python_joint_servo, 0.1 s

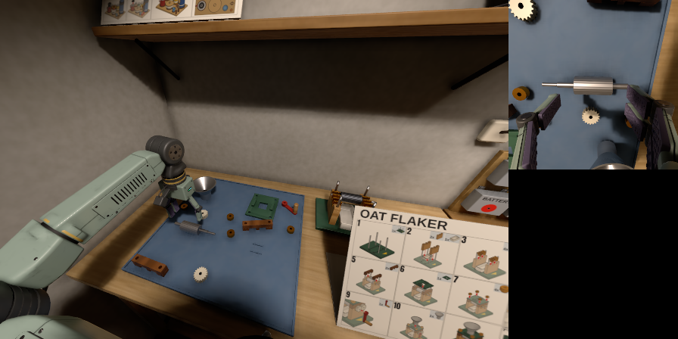R joints -83 96 76 105 80 101 171, 641 239 101, 0 0 -100, 25 97 0, 88. Torso joints 602. Base. Camera 244 1 551, 83 1 -56, 1 -100 0
arm.servo_j([-1.444, 1.683, 1.332, 1.830, 1.401, 1.771, 2.981])
arm.gripper.move(0.088)
torso.move(0.602)
base.move(0.000, 0.000, 0.000)

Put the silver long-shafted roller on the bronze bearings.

arm.servo_j([-1.445, 1.651, 1.368, 1.845, 1.439, 1.743, 2.995])
